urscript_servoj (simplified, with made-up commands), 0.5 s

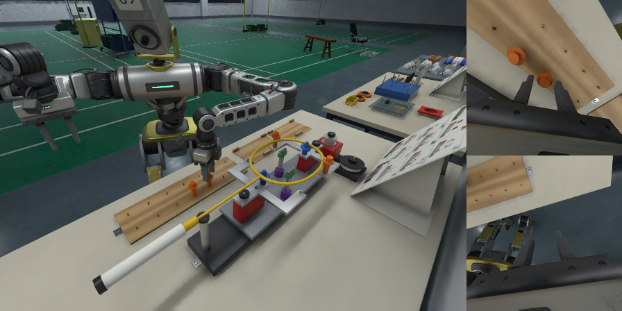R joints 109 68 -80 122 -69 109 34, 329 -269 247, 0 0 -100, 43 -90 0, 42. L joints 90 39 -96 121 -94 85 -40, 354 114 70, 0 0 -100, -85 53 0, 42. Torso joints 336. Base. Camera 924 44 559, -78 22 -58, 26 97 1
right: servoj([1.8976, 1.1804, -1.3917, 2.1325, -1.1961, 1.9024, 0.5869])
right: rq_move(159)
left: servoj([1.5626, 0.6857, -1.6740, 2.1114, -1.6342, 1.4799, -0.7055])
left: rq_move(159)
set_torso([0.336])
set_base([0.000, 0.000, 0.0000])

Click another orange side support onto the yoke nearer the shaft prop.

left: servoj([1.5571, 0.6854, -1.6781, 2.1125, -1.6418, 1.4755, -0.7043])
left: rq_move(251)
